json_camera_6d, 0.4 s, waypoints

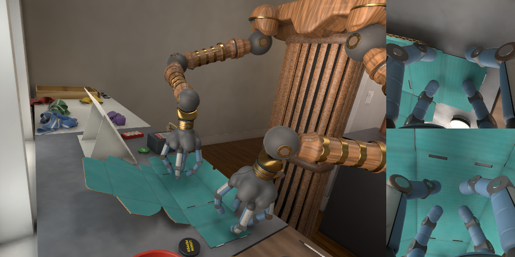R -50 167 869, -12 95 29, 99 15 -9, 49, tips 0 -35 179, 34 0 178, 0 33 178, -34 0 179. L 131 265 676, -29 82 50, 93 36 -6, 70, tips 0 45 180, 44 0 179, 0 -44 179, -43 0 179. Base. Camera 1323, 11 -95 -29
{"right": {"position": [-0.050, 0.167, 0.869], "rotation": [0.126, -0.278, 0.952, 0.985, 0.147, -0.088], "gripper": 0.049, "thumb": [0.000, -0.035, 0.179], "index": [0.034, 0.000, 0.178], "middle": [0.000, 0.033, 0.178], "ring": [-0.034, 0.000, 0.179]}, "left": {"position": [0.131, 0.265, 0.676], "rotation": [0.228, -0.447, 0.865, 0.930, 0.364, -0.057], "gripper": 0.070, "thumb": [0.000, 0.045, 0.180], "index": [0.044, 0.000, 0.179], "middle": [0.000, -0.044, 0.179], "ring": [-0.043, 0.000, 0.179]}, "base": [0.000, 0.000, 0.000]}

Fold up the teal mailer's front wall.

{"right": {"position": [-0.024, 0.181, 0.829], "rotation": [0.262, -0.255, 0.931, 0.958, 0.183, -0.220], "gripper": 0.104, "thumb": [0.000, -0.064, 0.179], "index": [0.064, 0.000, 0.179], "middle": [0.000, 0.064, 0.179], "ring": [-0.064, 0.000, 0.179]}, "left": {"position": [0.132, 0.272, 0.679], "rotation": [0.229, -0.465, 0.855, 0.931, 0.360, -0.053], "gripper": 0.075, "thumb": [0.000, 0.050, 0.181], "index": [0.045, 0.000, 0.179], "middle": [0.000, -0.045, 0.179], "ring": [-0.056, 0.005, 0.183]}, "base": [0.000, 0.000, -0.001]}
